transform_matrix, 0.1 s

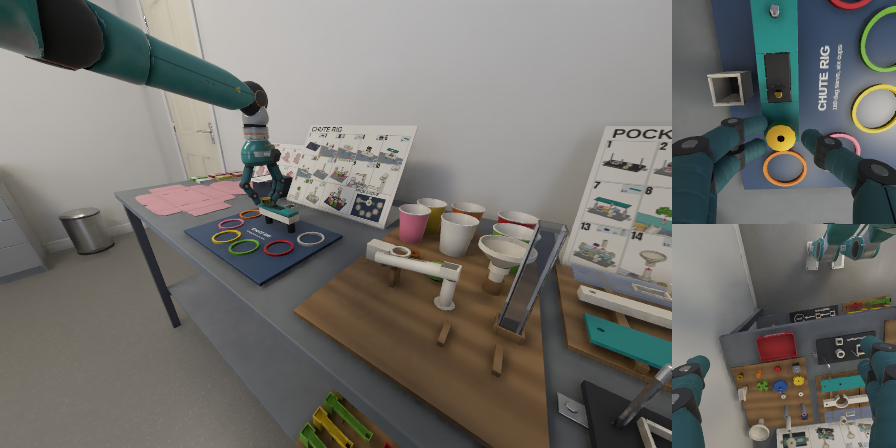R 285 -332 370, 0 0 -100, 0 100 0, 126, tips 0 -75 146, 12 74 147, -12 74 147. L 443 624 87, 0 0 -100, -100 -3 0, 29, tips 0 24 146, 12 -22 147, -12 -23 147. Base. Head 46 24. Camera 172 66 269, 64 66 -41, 72 -70 0
right matrix: -1.000 -0.001 -0.001 0.285 -0.001 1.000 -0.004 -0.332 0.001 -0.004 -1.000 0.370; gripper: 0.126; thumb: 0.000 -0.075 0.146; index: 0.012 0.074 0.147; middle: -0.012 0.074 0.147
left matrix: 0.029 -1.000 0.004 0.443 -1.000 -0.029 0.003 0.624 -0.003 -0.004 -1.000 0.087; gripper: 0.029; thumb: 0.000 0.024 0.146; index: 0.012 -0.022 0.147; middle: -0.012 -0.023 0.147
base: 0.000 0.000 0.000
head: 0.800 0.419

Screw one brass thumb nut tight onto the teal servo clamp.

left matrix: 0.025 -1.000 0.004 0.443 -1.000 -0.025 0.003 0.624 -0.003 -0.004 -1.000 0.087; gripper: 0.020; thumb: 0.000 0.018 0.146; index: 0.012 -0.017 0.147; middle: -0.012 -0.018 0.147
